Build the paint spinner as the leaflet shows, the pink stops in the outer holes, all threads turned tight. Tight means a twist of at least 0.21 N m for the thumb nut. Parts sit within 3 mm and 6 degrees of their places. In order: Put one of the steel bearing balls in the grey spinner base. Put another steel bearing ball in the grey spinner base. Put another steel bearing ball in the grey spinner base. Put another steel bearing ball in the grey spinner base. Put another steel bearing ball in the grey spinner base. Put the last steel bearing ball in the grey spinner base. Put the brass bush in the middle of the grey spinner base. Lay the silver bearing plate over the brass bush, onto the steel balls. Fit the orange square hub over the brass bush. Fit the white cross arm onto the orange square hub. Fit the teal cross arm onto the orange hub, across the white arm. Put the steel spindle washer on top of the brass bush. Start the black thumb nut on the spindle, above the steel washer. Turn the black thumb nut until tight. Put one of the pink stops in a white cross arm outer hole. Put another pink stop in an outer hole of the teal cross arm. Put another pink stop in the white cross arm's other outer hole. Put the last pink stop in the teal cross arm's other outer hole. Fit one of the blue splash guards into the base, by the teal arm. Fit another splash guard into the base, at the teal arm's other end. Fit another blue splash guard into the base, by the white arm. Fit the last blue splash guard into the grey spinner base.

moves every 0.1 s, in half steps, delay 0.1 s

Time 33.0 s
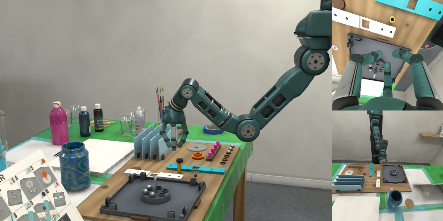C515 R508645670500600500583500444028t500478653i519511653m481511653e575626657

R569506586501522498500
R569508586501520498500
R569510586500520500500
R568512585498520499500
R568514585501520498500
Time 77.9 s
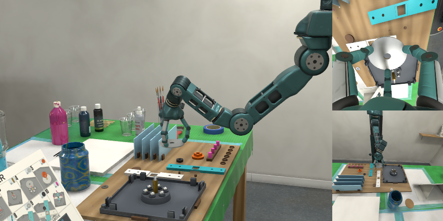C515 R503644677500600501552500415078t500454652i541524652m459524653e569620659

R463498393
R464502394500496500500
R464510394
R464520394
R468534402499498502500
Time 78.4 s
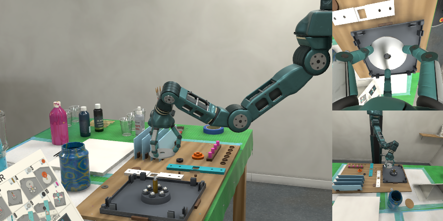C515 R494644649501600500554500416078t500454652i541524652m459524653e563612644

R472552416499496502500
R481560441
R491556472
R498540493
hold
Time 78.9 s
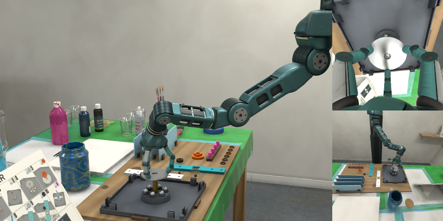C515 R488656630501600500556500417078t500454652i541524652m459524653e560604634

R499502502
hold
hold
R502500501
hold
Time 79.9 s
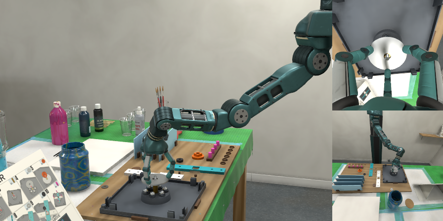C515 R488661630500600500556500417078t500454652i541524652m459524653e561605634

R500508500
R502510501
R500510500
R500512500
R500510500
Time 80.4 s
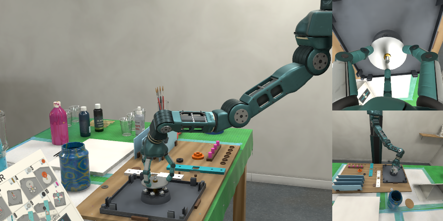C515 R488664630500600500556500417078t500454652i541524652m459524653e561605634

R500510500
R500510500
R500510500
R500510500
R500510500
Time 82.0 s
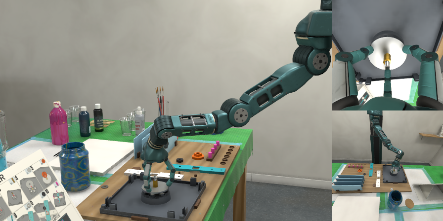C515 R488669630500600500556500417078t500454652i541524652m459524652e561605634

R502498501t500491500i508504500m492504500
R500480503t500494500i504502500m496502500
R504454508500502500500t500499500i501500500m499500500
R511432527500508500500t500502500i499499500m501499500
R522424549500516500500
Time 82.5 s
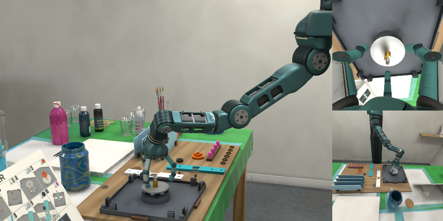C515 R488662631500600500555500416096t500443653i548528652m452528653e561606635

R532434572500522500500
R538452587501526498500
R542470598500530497500
R542482601500530497500
R544492602501530498500
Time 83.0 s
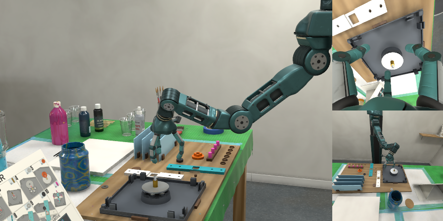C515 R497649653500600499534500406093t500445653i547527652m453527653e564614644

R544498602501532498500
R544504602500532500500
R542508601500530500500
R544512602501532498500
R545514600501532498500
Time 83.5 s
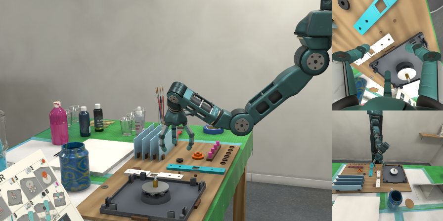C515 R509649680499600499507499400093t500445653i547527652m453527653e569621658

R543518599501532498500
R542520598501534498500
R540524597501536498500
R540524591500538500500
R538524584500538500500
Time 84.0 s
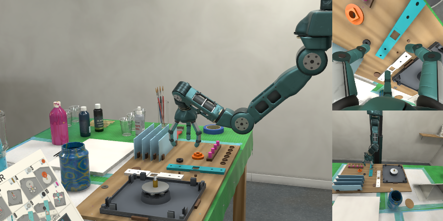C515 R520655706500600500475500403093t500445653i547527652m453527653e574623671

R534524579500538500500
R532524575503536500500
R531526573503536500500
R530530571500536500500
R527532565500534500500
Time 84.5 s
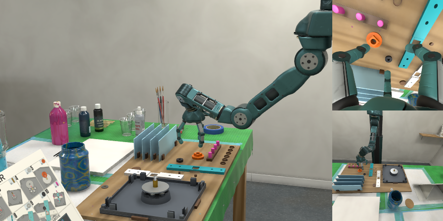C515 R530661727500600500443500418093t500445653i547527652m453527653e576622682

R521532550500528500500
R515528533500518500500
R507516516503508500500
hold
R500502500500500500500
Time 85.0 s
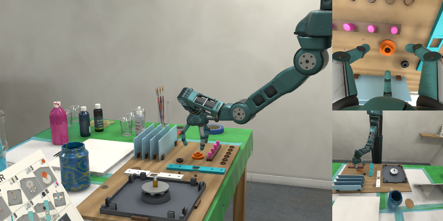C515 R534668737500600500429500429093t500445653i547527652m453527653e577619690

R500500500
hold
R498500499t500502500i498499500m502499500
R500508497t500508500i493496500m507496500
R501516498t500512500i490494500m510494500
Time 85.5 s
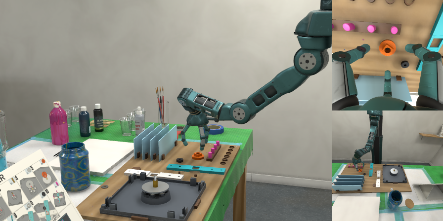C515 R534668737500600500429500429091t500446653i547527652m453527653e577619690

R500522500t500503500i495497500m505497500
R500524500t500512498i484491497m516491497
R500530500t500503500i497498500m503498500
R500534500t500509498i491495498m509495498
R500530500t500498501i504502501m496502501
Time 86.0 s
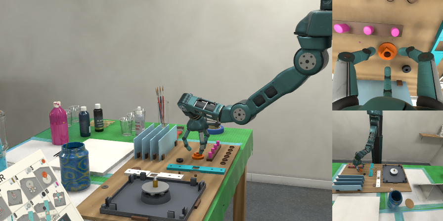C515 R534675736500600500429500429062t500459652i533519652m467519652e577619689

R500524500
R500522500
R500518500500502500500
R500510500
hold
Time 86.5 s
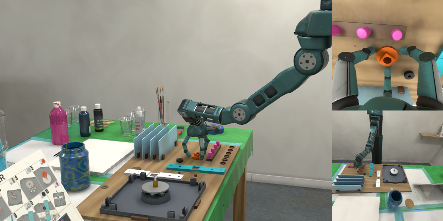C515 R534681736500600500429500430067t500458653i536521652m464521652e577619689

R500500500
hold
Rt500503500i498499500m502499500
R500500500t500505500i496498500m504498500
R500502500t500505500
Rt500505500i496498500m504498500
Rt500506500i496498500m504498500
Rt500505500i496498500m504498500
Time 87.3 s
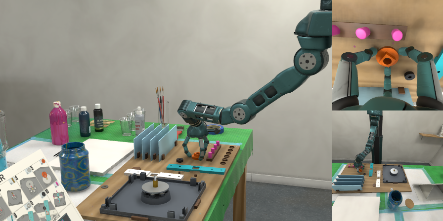C515 R534682736500600500429500430057t500464653i532519652m468519652e577619690

Rt500506500i496498500m504498500
Rt500501499i499500500m501500500
R498496499t500506498i493496498m507496498
R496478492500496500500t500511496i487492495m513492495
R494458482500488500500t500514495i483490493m517490493
R484446462500478500500i484491494
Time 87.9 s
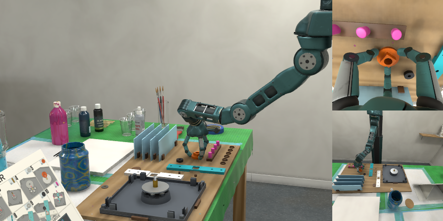C515 R533680736500600500429500429050t500468652i529517652m470517652e577619689

R477442446500468500500m516491494
R472448436500464500500
R473458435500462500500
R473464435500462500500
R472468436500462500500
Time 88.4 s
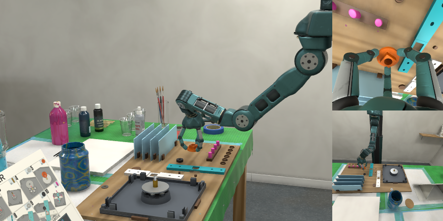C515 R528666722500600500452500412049t500468652i529517652m471517652e578624680

R470472435498462499500
R471474433498462499500
R471476433500462500500
R472478436500462500500
R472478436500462500500
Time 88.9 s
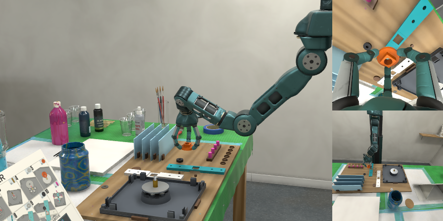C515 R520659705500600500485500401049t500468652i529517652m471517652e576626671

R472480436499462502500
R471482433499462502500
R473482435500462500500
R472484436500462500500
R472486436499462502500
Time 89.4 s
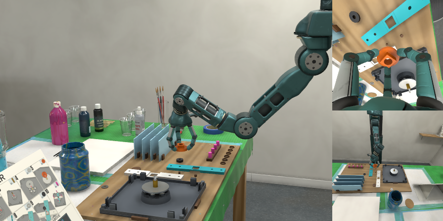C515 R512653687500600500521500402049t500468652i529517652m471517652e574626662

R470486435499462502500
R471486433500462500500
R471488433500462500500
R473492435500462500500
R472492436497462500500
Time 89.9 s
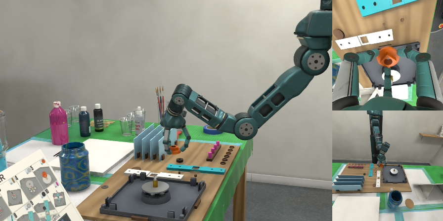C515 R505650670500600501554500416049t500468652i529517652m471517652e572624655

R472492436497462500500
R472494436500462500500
R472498436500462500500
R473500435499462502500
R473504435499462502500
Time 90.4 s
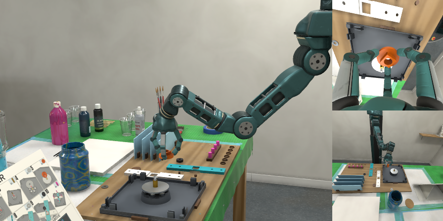C515 R497648652501600500580500440049t500468652i529517652m471517652e569621648

R472508436499462502500
R472512436499462502500
R473526437500464500500
R477538443500468500500
R485546465499480502500
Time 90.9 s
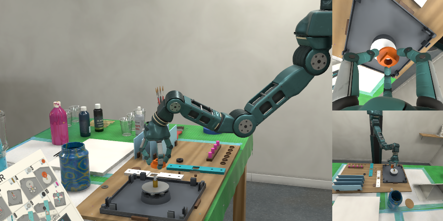C515 R490652635501600500596500471049t500468652i529517652m471517652e567617642

R493544487499492502500
R498528499499498502500
hold
hold
hold
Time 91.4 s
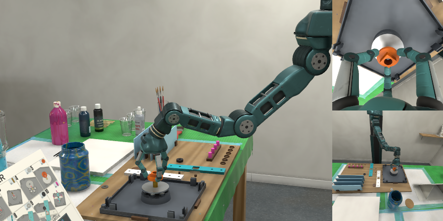C515 R488660630500600500598500480049t500468652i529517652m471517652e568617641

R500500500
R500500500500498500500
R499502502500496500500
R499506502
R499508502
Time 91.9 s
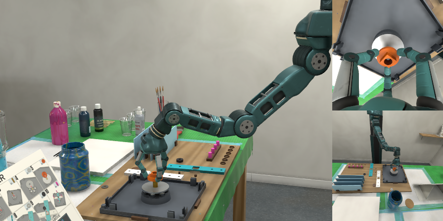C515 R487660630500600500598500482049t500468652i529517652m471517652e568617641

R500510500
R500510500
R500510500
R500508500
R500510500
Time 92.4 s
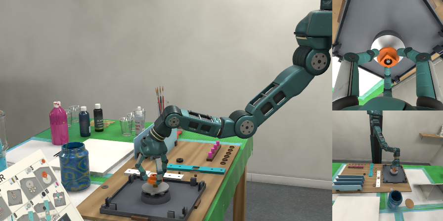C515 R487663630500600500598500482049t500468652i529517652m471517652e568618641

R500510500
R500510500
R500510500
R502510501
R502510501
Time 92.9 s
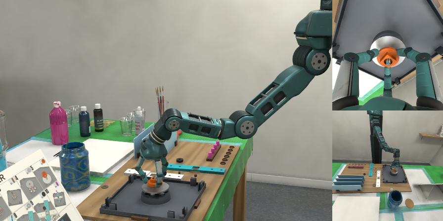C515 R487666630500600500598500482049t500468652i529517652m471517652e568618641

R500510500
R500510500
hold
hold
hold
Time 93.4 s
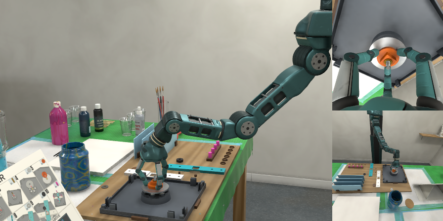C515 R487668630500600500598500482049t500468652i529517652m471517652e569619641

R500500500t500506498i492496497m508495497
R500502500t500499500i499500500m501500500
Ri501500500m499500500
R500498500t500499500i501501500m499501500
R500480500t500499500i502501500m498501500
R500458503500502500500t500498500i502501500m498501500
R503440513500512500500t500494500i504502500m496502500
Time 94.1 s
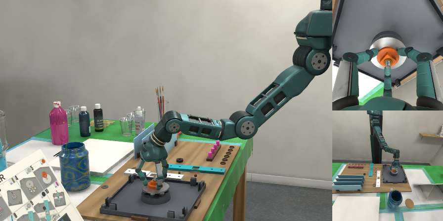C515 R487668630500600500598500482054t500466652i531518652m469518652e569618641

R509438528500528500500
R513450544500546500500
R519470556501560498500
R521488563501568498500
R520498565500570500500
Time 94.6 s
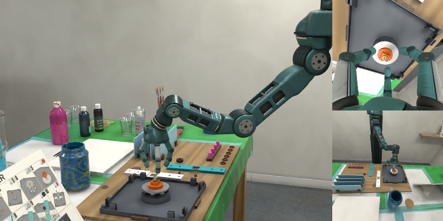C515 R490654639500600500588500452063t500460652i535520652m465520652e567617643

R520504565500570500500
R520508565501568498500
R520512565501568498500
R520516565501568498500
R521522566500568500500
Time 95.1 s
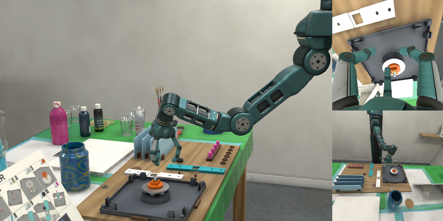C515 R496655656500600500542500409064t500460652i535520652m465520652e566616648

R520524565500568500500
R520530562501568498500
R518534558501564498500
R515536545500546500500
R509530528500528500500
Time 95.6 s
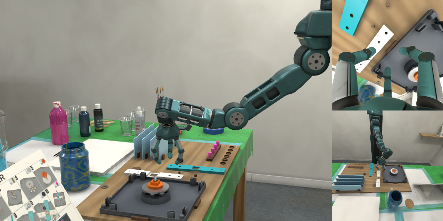C515 R501662673500600500480500402064t500460652i535520652m465520652e563613656

R506520512500514500500
hold
hold
hold
R500514500t500494500i505503500m495503500
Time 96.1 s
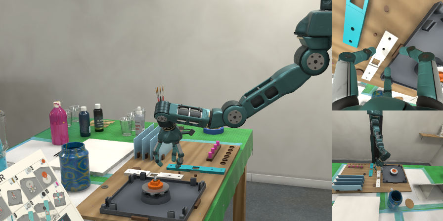C515 R502667677500600500467500405064t500460652i535520652m465520652e562613658

R500532500t500493500i506503500m494503500
R501550498
R500560497
R500554497
R500536500
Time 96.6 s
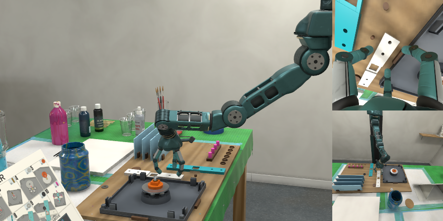C515 R502675677500600500468500405076t500454652i540523652m460523652e562612658

R500518500
hold
hold
Rt500503500i498499500m502499500
Rt500505500i496498500m504498500
